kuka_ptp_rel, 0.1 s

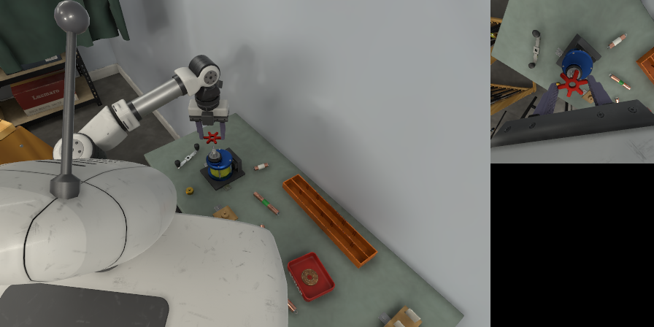R joints -54 110 73 100 68 102 -55, 710 2 190, 1 1 -100, 7 -100 0, 57. Torso joints 562. Camera 28 -186 826, 67 8 -74, 11 -99 -1

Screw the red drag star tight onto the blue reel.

PTP_REL {A1 -0.31, A2 -0.22, A3 0.27, A4 1.07, A5 0.22, A6 -0.49, A7 -0.90}
GRIP(44.1)
